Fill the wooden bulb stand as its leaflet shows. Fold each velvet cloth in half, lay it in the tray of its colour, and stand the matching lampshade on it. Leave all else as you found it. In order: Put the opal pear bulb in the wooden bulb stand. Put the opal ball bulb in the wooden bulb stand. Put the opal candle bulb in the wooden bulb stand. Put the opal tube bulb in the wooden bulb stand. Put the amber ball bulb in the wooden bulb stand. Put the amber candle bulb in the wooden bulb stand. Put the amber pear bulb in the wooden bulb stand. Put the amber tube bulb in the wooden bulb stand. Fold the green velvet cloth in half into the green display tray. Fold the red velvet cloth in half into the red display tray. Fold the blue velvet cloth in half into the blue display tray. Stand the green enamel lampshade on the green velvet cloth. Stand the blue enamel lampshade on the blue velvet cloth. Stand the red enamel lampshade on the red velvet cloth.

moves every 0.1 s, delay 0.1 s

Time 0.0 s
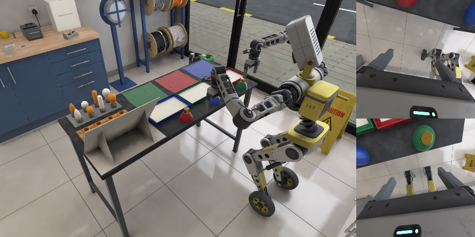C540 R624707613500600500574500567110e690647640 L553706522500600499574500567110e577678460

hold
R500498500 L500498500
R500492500e500492500 L500492500e500492500
R500485500e500484500 L500485500e500484500
R500479500e500480500 L500479500e500480500
R500475500e500479499 L500475500e499478501
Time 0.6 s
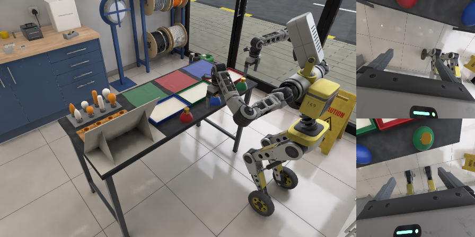C540 R624702613500600500574500567110e691643640 L553701522500600500574500567110e577674460

R500477500e500479499 L500477500e499479501
R500481500e500480500 L500480500e500481500
R500480500e500480500 L500481500e500480500
R500480500e500480500 L500480500e500480500
R500481500e500481500 L500481500e500481500
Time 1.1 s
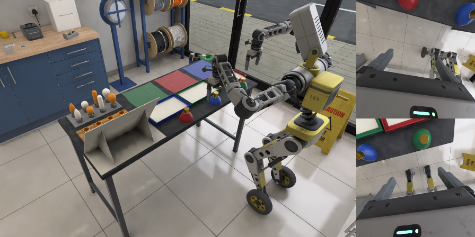C540 R624690613500600500574500567110e691632640 L553689522500600499574500567110e577663461

R500481500e500481500 L500482500e500481500
R500481500e500481500 L500481500e500480500
R500481500e500481500 L500481500e500481500
R500484500e500482501 L500483500e500482500
R500489500e499484501 L500489500e501485499
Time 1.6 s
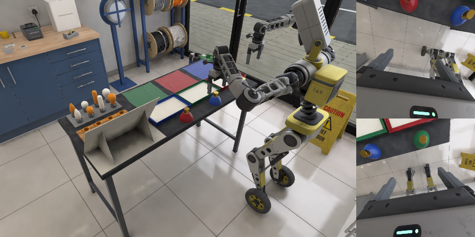C540 R624679613500600500574500567110e691621640 L553678522500600499574500567110e577652461

Le501492499
hold
hold
hold
hold
R503500507503500502500 L504500510502500502500
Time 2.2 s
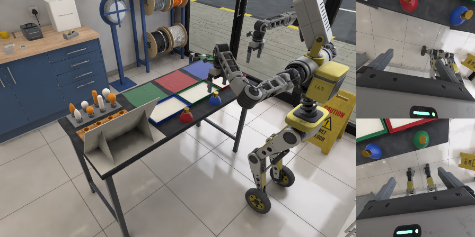C540 R624677613500600500574500567110e690617640 L553676522500600499574500567110e577648460

R507500514506500505500 L508502521504500504500
R511501521508500508500 L512503531507500506500
R513502526510500509500 L515504538509500507500
R513502527511500510500 L516505540509500507500
R513501527511500510500 L516505541509500507500
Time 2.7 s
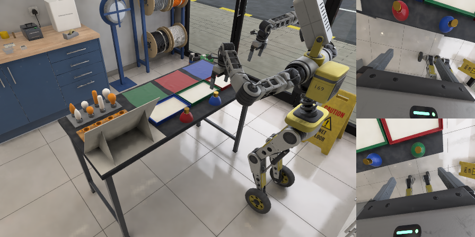C540 R628678622489599512574500567110e700616643 L558678535491599509574501567110e576645463

R514501527511500510500 L516504541509500507500e493482516
R514501527511500510500 L516504541509500508500e493480519
R514501527511500509500 L516504541510500508500e493481522
R513501526511500509500 L515504540509500507500
R512500523510500509500 L513503536508500506500
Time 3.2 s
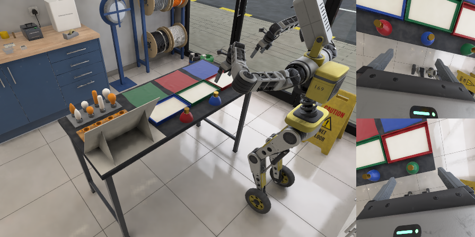C540 R635679637470590532574500567110e717618647 L566681558477594525574501567110e571635473

R510500520509500507500e523506501 L512503530507500505500
R508500515507500505500e516504500 L509502522506500504500
R505500509504500504500e511504500 L506501516504500503500
R503500505 L503500509502500502500
R501500502
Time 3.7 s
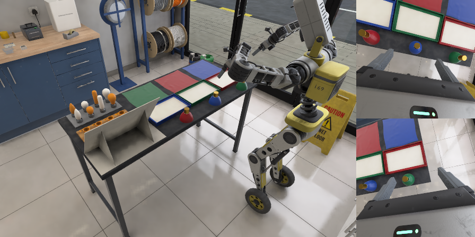C540 R640679647459580544574500567110e729621648 L572682573468588535574500567110e568628485

hold
hold
hold
B500500496
B500500490
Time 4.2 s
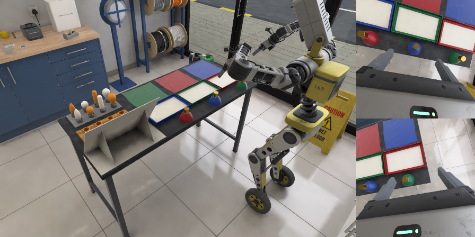C540 R641679647459580544574500567110e729622648 L572682574468588535574500567110e568628486

B500500482
B500500475
B500500468
B500500462
R501500500 L500500501 B500500455
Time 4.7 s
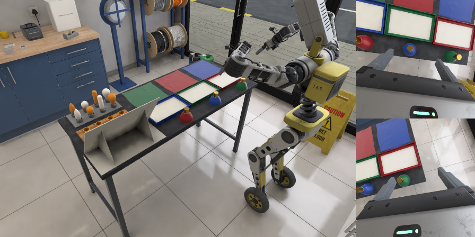C540 R650679650463580547579500561110e738622644 L576682583471588538579500561110e565628495

B500500449
R501500501500501500500 L501500501500501500500 B500500444
B500500439
B500500434
B500500430
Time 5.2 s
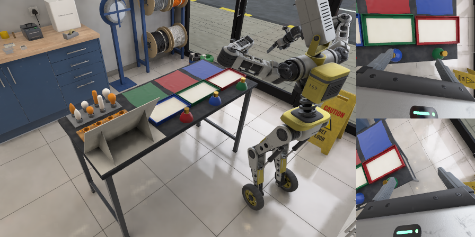C540 R674679655474580554590500543110e760622631 L588682604479588543590500543110e560628521

B500500427
B500500424
B500500421
B500500420
B500500419
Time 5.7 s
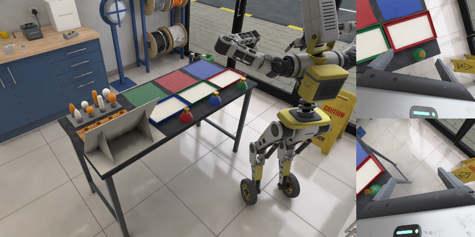C540 R710679654490580559599500516110e784622606 L612682629492588547599500516110e561628557

B500500418
B500500418
B500500420
B500500422
B500500424
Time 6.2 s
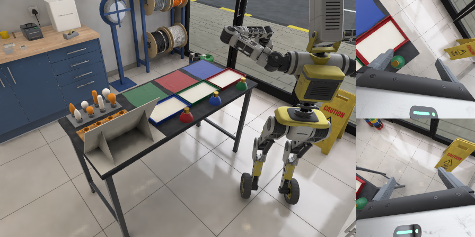C540 R746679640509580560599501484110e802622572 L646682648507588547599500484110e575628595

B500500426
B500500430
B500500434
B500500439
B500500444
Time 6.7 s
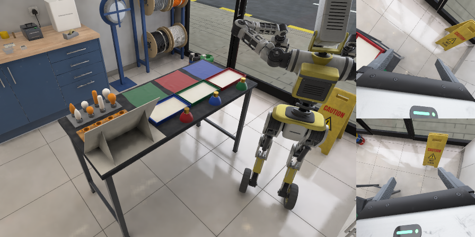C540 R773679619525580555590501457110e808622538 L679682654520588543590500457110e596628623

B500500449
B500500455
L499500500 B500500461
B500500468
R499500501 B500500475
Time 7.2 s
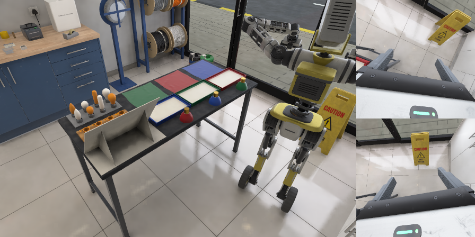C540 R788679601535580549581501441110e807622515 L702682653528588539581500441110e615628639

B500500482
L499500500 B500500489
B501500496
B507500500
B517500500
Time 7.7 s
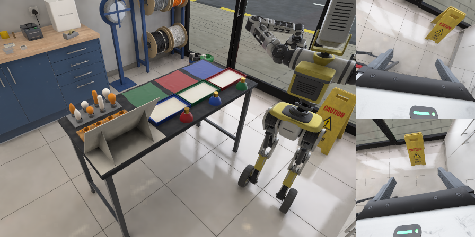C540 R792679595538580547577500436110e805622508 L709682652530588537577500436110e621628643

B529500500
B540500499
B548500499
B555500499
B560500499
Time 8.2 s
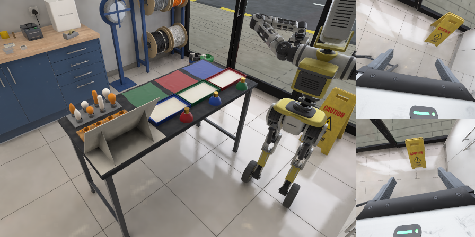C540 R803679609538580547577500436110e816622521 L720682666531588537577500436110e632628656

B563500499
B563500500
B562500500
B559500499
B553500499
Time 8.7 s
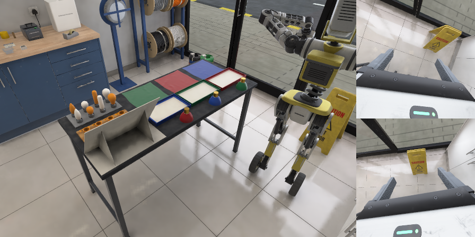C540 R825679635538580546577500436110e838622548 L742682692531588537577500436110e654628683

B546500499
B537500500
B526500500
B515500500
B507500502
